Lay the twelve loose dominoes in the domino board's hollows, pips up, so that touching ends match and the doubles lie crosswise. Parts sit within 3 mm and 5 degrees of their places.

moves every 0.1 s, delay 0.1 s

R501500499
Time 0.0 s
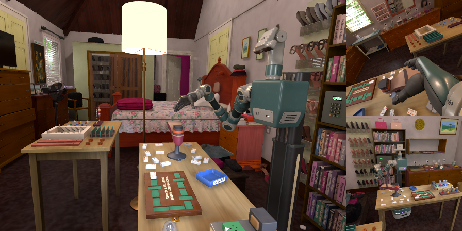C510 R524538552481557420404507528096t515488623i521606624m504606625r487607622l472604602e611570602

Rm500498500
Ri498500500m500481499r500489501l500498501
Ri496500500m500456485r500458494l502476507
Ri495500500m502445462r502437467l506446496
Rm502458456r503449447l507439468
Ri498500500m502482469r502476456l505461455
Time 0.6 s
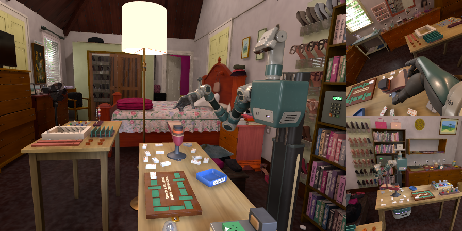C510 R524538552481557420404507528076t515488623i517605624m505553600r488551603l476563606e611570602

Rr501496479l501489465
Rm500499494l500501483
Rm500500495r500500498
R501497499r500501496l501500497
R501493499e500494500
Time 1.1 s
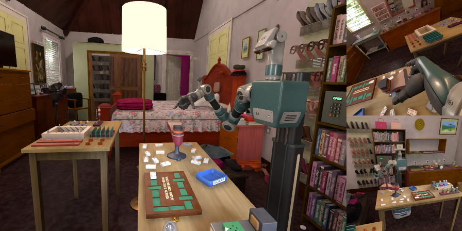C510 R524538552481557420404507528072t515488623i516605624m506544575r490539569l478539561e611570602

R500487499r500500498e501488499
R501481499r500500499e501482499
R501477499e499479500
R501474499e498477502
R500474499e498477502
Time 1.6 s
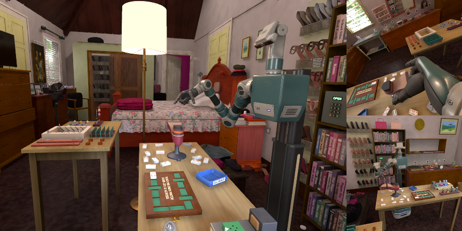C510 R524529552481557420404507528072t515488623i516605624m506544574r490540566l479539560e611563602

R501477499e500478500
R501479499e501480499
R501479498e501480499
R501478498e501479499
R501478499e501479499
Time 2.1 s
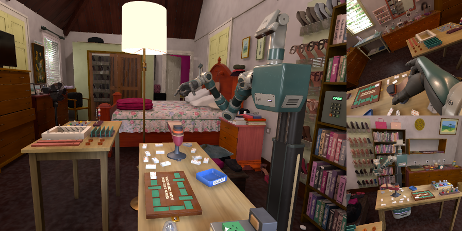C510 R524517552481557420404507528072t515488623i516605624m506544574r490540566l479539560e610551603

R501479499e501480499
R501480499e501480499
R501479499e501480500
R501480499e501480499
R501479499e501480499
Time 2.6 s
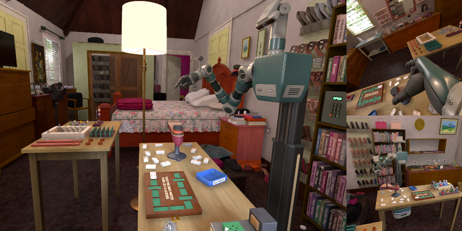C510 R524506552481557420404507528072t515488623i516605624m506544574r490540566l479539560e610539603

R501478499e501479499
R501480499e502480499
R501485499e504483497
R501491499e504490497
hold
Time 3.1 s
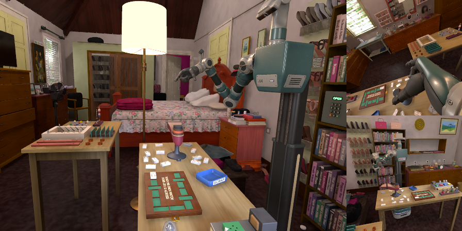C510 R524496552481557420404507528072t515488623i516605624m506544574r490540566l479539560e611528602

hold
hold
hold
hold
B502501500
B511504500
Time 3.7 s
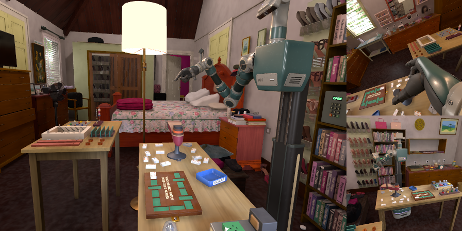C510 R524496552481557420404507528072t515488623i516605624m506544574r490540566l479539560e611528602

R500499498 B524509500
B537514500
B545517500
B547518499
B543517499
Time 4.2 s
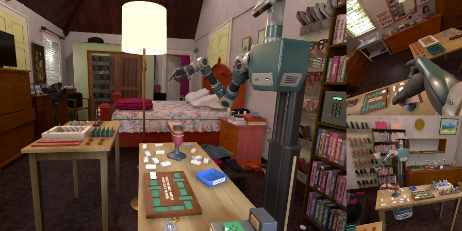C510 R512496543481557420404507528072t515488623i516605624m506544574r490540566l479539560e599527593

B534514499
B521508500
B507503500
hold
hold
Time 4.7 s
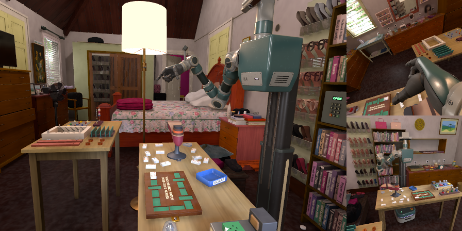C510 R498496532481557420404507528072t515488623i516605624m506544574r490540566l479539560e587528582

hold
hold
hold
hold
hold
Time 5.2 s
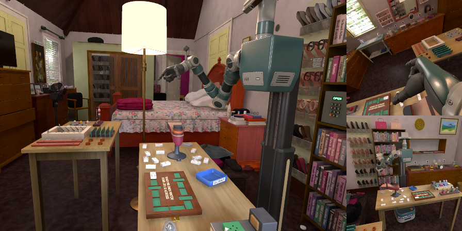C510 R500496533481557420404507528072t515488623i516605624m506544574r490540566l479539560e587527583

hold
hold
R500501498500499500500
R499503496501498500500
R497505494501496500500e495501498
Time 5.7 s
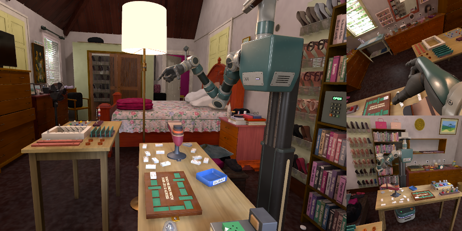C510 R499496532482557420404507527072t515488623i516605624m506544574r490540566l479539560e587527583

R495508492502494499500e492502497
R493511489502492499500e489503497
R491514487503489500500e488502497
R490517484503487500500e485502496
R490519481504485500500e483502495
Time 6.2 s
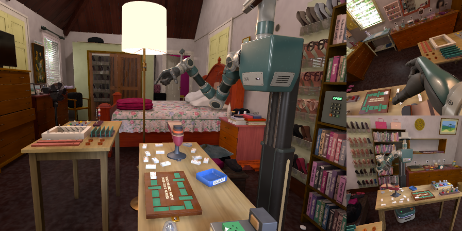C510 R496502527494561421401507512072t515488623i516605624m506544574r490540566l479539560e582528582

R490522479504484500500e481502494
R489525477505482500500e480500495
R490528475505481501500e479499495
R491529474506479502500e478499494
R492531473506478502500
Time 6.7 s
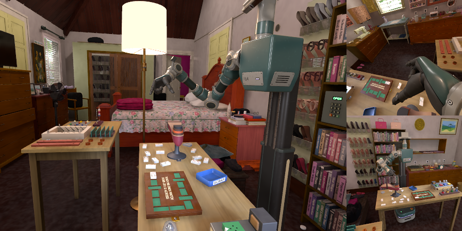C510 R491516516519567429402507480072t515488623i516605624m506544574r490540566l479539560e572528579

R493534473506478502500
R495536474506477503500e476496494
R497537477507476504500e476493495
R499538480507476504500e476491495
R500539483507477504500e477491494
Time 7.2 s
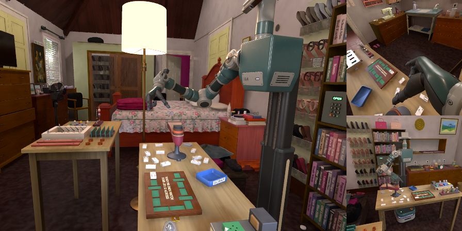C510 R488536503543576452420508441072t515488623i516605624m506544574r490540566l479539560e558526575

R500539488507477504500e477490494
R501539494507478504500e478488495
R501538499506479504500e480487496
R501537504506479504500e481487496
R501534509507480504500e481487496
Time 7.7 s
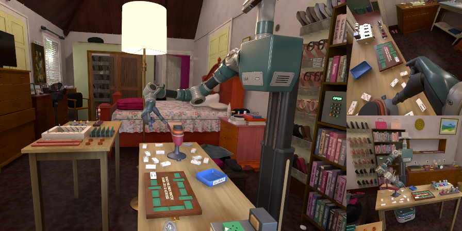C510 R488557501552584482450512414072t515488623i516605624m506544574r490540566l479539560e546521572

R501532514507482504500e483487497
R500529517506484503500e485486497
R499526520505485503500e486487497
R498522522505486503500e488488497
R498518524505488503500e489489498
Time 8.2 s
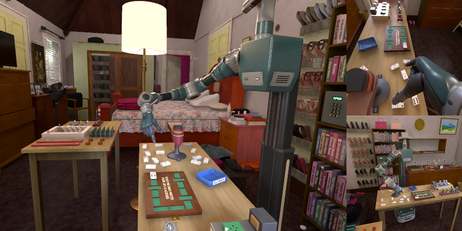C510 R487574511549587508478520405072t515488623i516605624m506544574r490540566l479539560e537514570

R498514523505489502500e491489498
R498512522504491502500e492491498
R498510519504492502500e493492498
R499507516503494501500e494493498
R500504513502495501500e494496498
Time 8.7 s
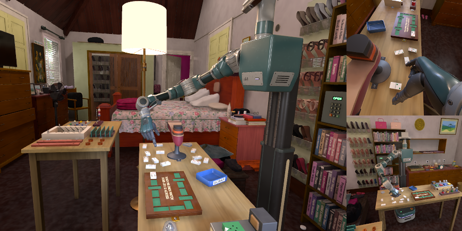C510 R485581523543587523495528404072t515488623i516605624m506544574r490540566l479539560e533508569

R500502509502497501500e497497499
R500501505
hold
R502500499500499500500
hold
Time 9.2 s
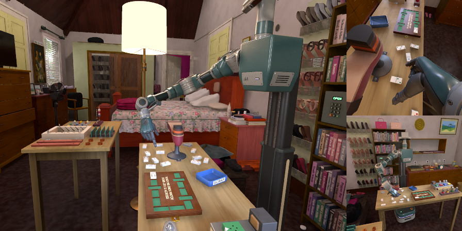C510 R484583527542587526498530404072t515488623i516605624m506544574r490540566l479539560e531506569

hold
hold
hold
R502498499
R503498499
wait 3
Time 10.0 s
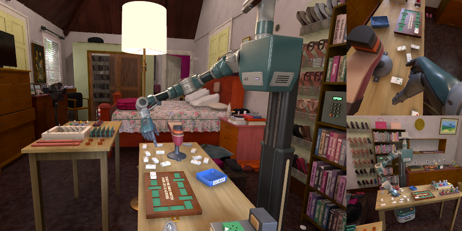C510 R485582527541587526499529404072t515488623i516605624m506544574r490540566l479539560e532506570

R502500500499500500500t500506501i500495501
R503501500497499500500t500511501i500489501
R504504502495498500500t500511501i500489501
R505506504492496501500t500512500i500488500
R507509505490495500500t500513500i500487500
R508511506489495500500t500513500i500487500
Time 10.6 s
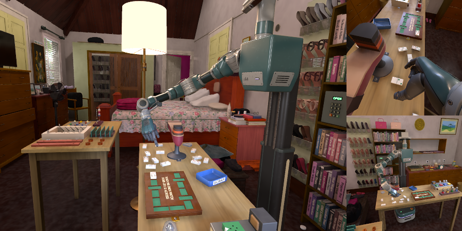C510 R486584528541589521502522402053t515500624i516592625m506544574r490540566l479539560e533508570

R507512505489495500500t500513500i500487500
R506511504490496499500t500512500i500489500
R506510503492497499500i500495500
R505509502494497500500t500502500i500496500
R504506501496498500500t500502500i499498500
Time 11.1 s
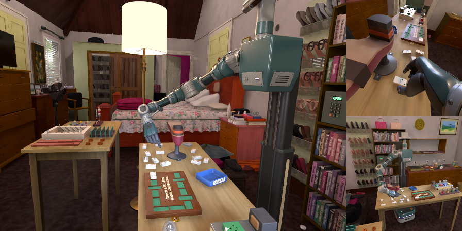C510 R489591530541591507510504401025t515519624i516574625m506544574r490540566l479539560e534512568

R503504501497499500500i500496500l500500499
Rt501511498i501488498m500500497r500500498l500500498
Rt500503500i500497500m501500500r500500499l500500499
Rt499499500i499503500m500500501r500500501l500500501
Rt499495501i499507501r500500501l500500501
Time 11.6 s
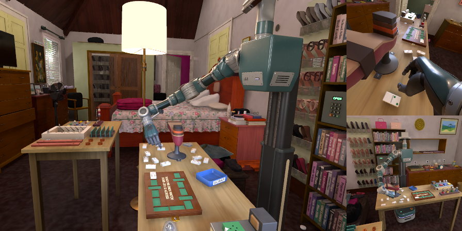C510 R489593531541591504512499401013t516526624i516565624m506544572r490540565l479539558e534514567

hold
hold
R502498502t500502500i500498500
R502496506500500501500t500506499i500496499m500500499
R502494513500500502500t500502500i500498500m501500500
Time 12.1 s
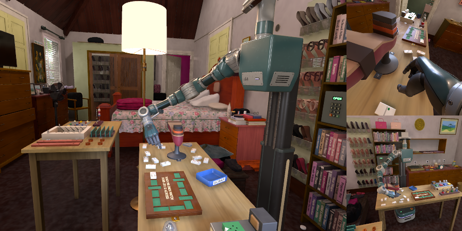C510 R489593531541591504512499401021t515522624i515572625m506544574r490540566l479539560e535514567

R502492520500501503500m500500501
R502493527500501504500m500500501
R503495531500501505500
R503499530500501505500
R502503526500501505500
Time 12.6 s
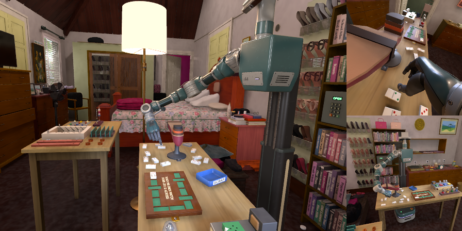C510 R489590543535594503511499401018t515524624i515570625m506543575r490540566l479539560e539510574

R502505520500501504500e502497504
R502504515
R502503510500501502500
R502502504
R502501502
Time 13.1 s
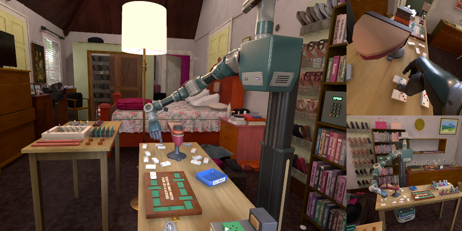C510 R489592553530596502509499400018t515524624i515570625m506543575r490540566l479539560e541509577

R502500500
hold
hold
hold
R503504496
R503510494500499500500
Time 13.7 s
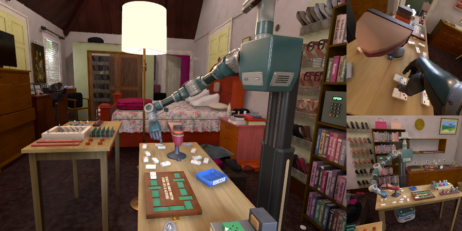C510 R490593554529596502509499400018t515524624i515570625m506543575r490540566l479539560e541509577

R503514494
R502513497t500501500i499498500
R503509499t500505499i500496499m500500499r500500499
R502504500t500503500i500498500r500501500
R502501499t500505500i500495500
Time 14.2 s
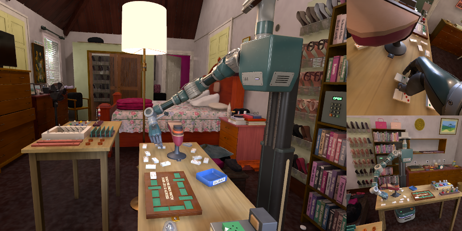C510 R490599552529596502510499401014t515526624i515568625m506543574r490540566l479539560e540513574

R501500499500500501500i500497500
Rt500504500i500495500m500500501
Rt500501500i500498500
R502499499t501505499i501494499m500500499r500500498l500500499
Rt501506498i501493498m500500497r500500497l501500497
Rt501508498i501492498
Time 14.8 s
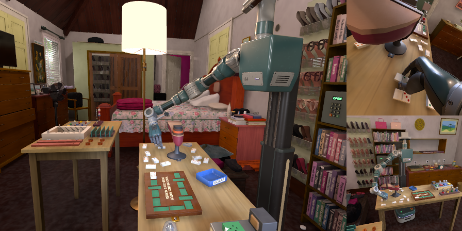C510 R490600552529596502510499401010t515529624i515565626m507543574r490541565l478539559e540513574

Rt500508498m500500497r500500497l501501497
R502498499m500500497r500500497l500500498
R502495499m500500497l500500498
R501491499m500500497r500500497l500500498
R501485497500501500500
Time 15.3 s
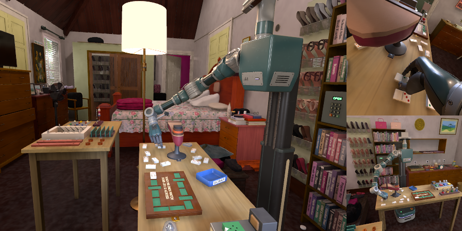C510 R490599552529596502510499401009t515530624i515564625m507543569r490540561l479539555e540512574

R501481494500502500500m500500497r500501498l500501498
R501480483500505500500
R501480471500510500500
R502481459500514500500m500501499r499501499l500501499e510488514
R503481452500516500500
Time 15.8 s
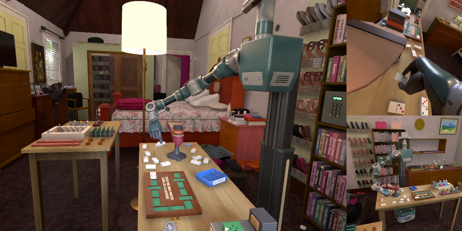C510 R490589543529596499499499400009t515530624i515564625m507543565r490541559l478540553e544508580

R504484448500517500500
R504487447500518500500
R505489447500519500500
R506490447500519500500
R509492447500519500500
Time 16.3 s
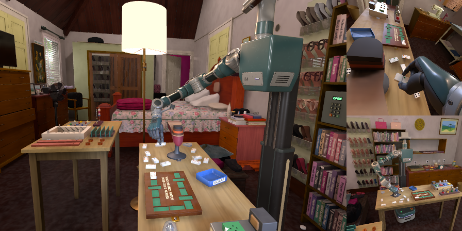C510 R492582515527596490467500406010t515530624i515564625m507544565r490542558l478541552e547504585

R510493447500519500500e494500496
R512495447500519500500
R514497447500520500500
R518500448500520499500
R519501449500520500500
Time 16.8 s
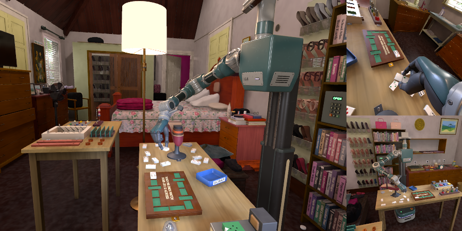C510 R498579487523596482437500422010t515530624i515564625m507544565r490542558l478541552e544506582

R519504449500520500500
R519507450500520501500
R519509451500520501500
R519510452500520501500
R519512454501519500500
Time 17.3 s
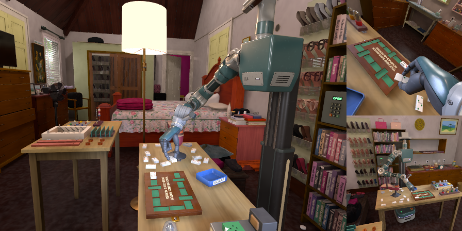C510 R508582460515595474414500450010t515530624i515564625m507544565r490542558l478541552e547527566

R518514457501518500500
R516515462501515501500
R514515468500512501500
R511514476500509501500
R508512482501507500500
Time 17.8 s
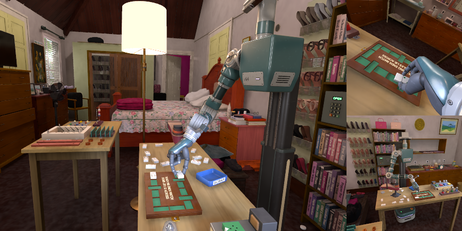C510 R516589439507595471403500476010t515530624i515564625m507544565r490542558l478541552e559546542

R506508488501505500500
R504504492500503501500
Rt502507498
hold
R501500499
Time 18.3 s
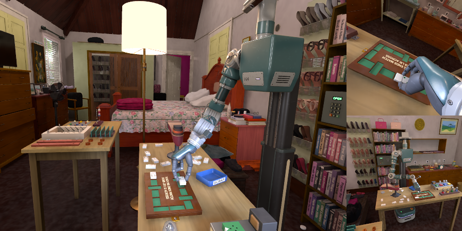C510 R517592435505595471402500482010t515530624i515564625m507544565r490542558l478541552e563550534

R501500499
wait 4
R500500500
hold
R501500500
hold
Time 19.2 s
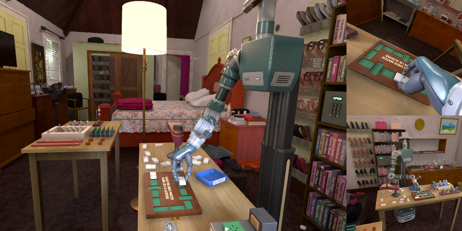C510 R517593435505595471402499482010t516530624i515564625m507544565r490542558l478541552e563550534

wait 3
Rt500507498
hold
hold
R499499498500500501500
R498498497500499502500
R499501497500499502500
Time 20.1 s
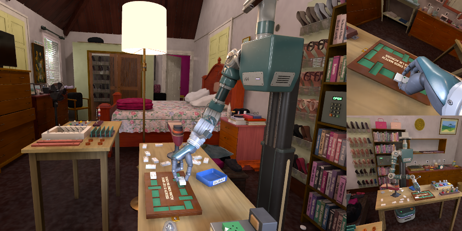C510 R517593434504595471402499482010t515530624i515564625m507544565r490542558l478541552e563550534

R500504498
R501504499
R501503500
R501503500
R501503500
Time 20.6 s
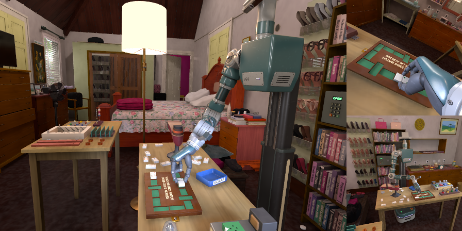C510 R516594434503595470402497481010t515530624i515564625m507544565r490542558l478541552e563550534

hold
hold
hold
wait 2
R501500499
R501500498
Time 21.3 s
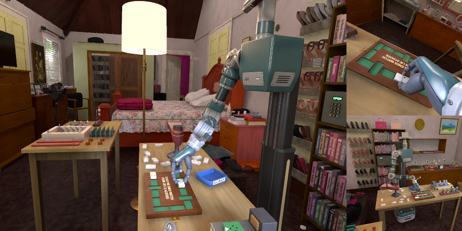C510 R516595434503595470402497481010t515530624i515564625m507544565r490542558l478541552e563550534

hold
hold
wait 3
Rt500503499i501496499
Rt500501500i500499500
Rt500499500i500501500
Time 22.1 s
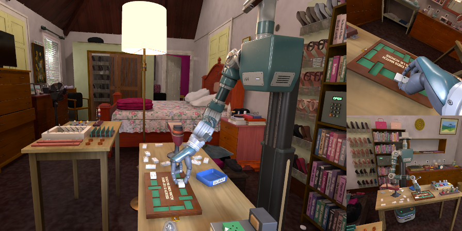C510 R516595434503595470402497481010t515530624i515564625m507544565r490542558l478541552e563550533

Rt500499500i500502500
Rt500498500i500503500
Rt500497500i500503500
Rm500499503r500500502l500500502
Rt500498500m500499505
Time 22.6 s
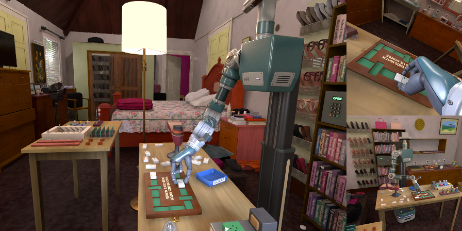C510 R516595433503595470402497481014t515527624i515568626m507544565r490542558l478541552e563550533

R502496500m500500506r501497504l501497503
R502492500t500499500m499500506r501497504l500499503
R502487501r500498504l500500503
R502483504500501501500t500497500i500502500l500501503e496498505
R506483514502502503500t500496500i500503500m500500501r500501503l501499503e500498511
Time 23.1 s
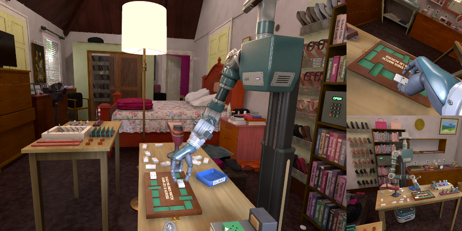C510 R517592434503595470402497481017t515525624i515569626m506543573r490539563l478540556e563550534

R511485524505503506500t500497500m500500501r500501501l500500501e508498518
R516487535507505508500r500501501l500499501e514498524
R518488542508507509500l500500501
R519491547509508508500r500500501
R519493548510508508500
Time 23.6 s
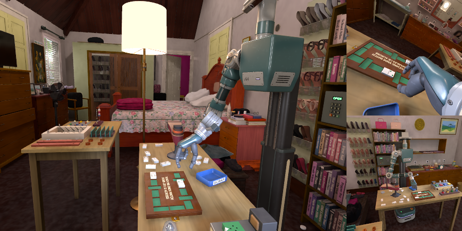C510 R522584449490597479401488488021t515522624i515572626m506543574r490540565l478539559e568549545

R519495548510508507500e517492529
R519496547510508506500e515490528
R518498548511509504500e515490526
R518501548511509502500e516489525
R517503548511509500500e514487525
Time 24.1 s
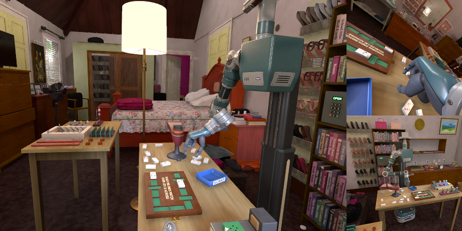C510 R531581476478597499403478501021t515521624i515572626m506543574r490540566l478539560e577544560

R516503548511509499500e512485525
R516505548510509497500e510484525
R515507548510509495500e508482525
R512508548510509494500e505480525
R510508548509508493500
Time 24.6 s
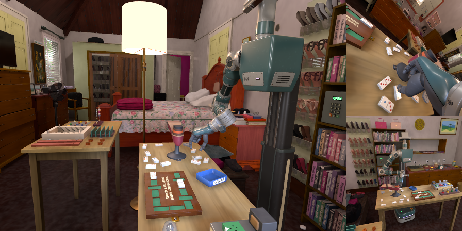C510 R539584503483597520403480513021t515521624i515572626m506543574r490540566l478539560e583536573

R506508547508508491500
R502508544507507491500
R499508538506506492500
R497508531506505493500
R497508524505504494500
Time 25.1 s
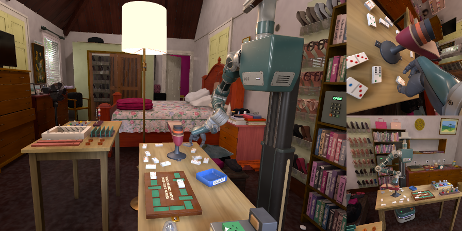C510 R542588528501594534403492524021t515521624i515572626m506543574r490540566l478539560e583524585

R497507519503503495500e492488508
R498504513502502497500
R498502507501501498500
R500501502
hold
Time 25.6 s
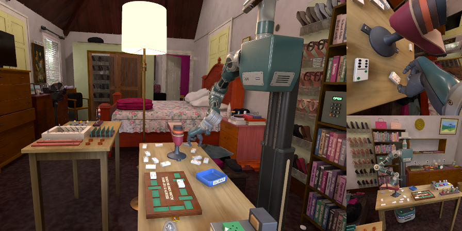C510 R541592538510592539404498528021t515521624i515572626m506543574r490540566l478539560e581520588

hold
hold
hold
R499508500
R498515502500501500500
R499517502
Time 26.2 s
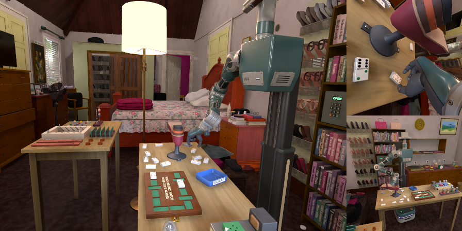C510 R540594539510592539404499528021t515521624i515572626m506543574r490540566l478539560e581520588

R500515500t500501500i499499500
R500510499t500504500i500495499m500500499r500500499l501500499
R500505499t500502500i500497500m500500501r500501500l501500500
Rt500504500i500495500m500500501
R501500499501500500500t500504500i500496500r500500501
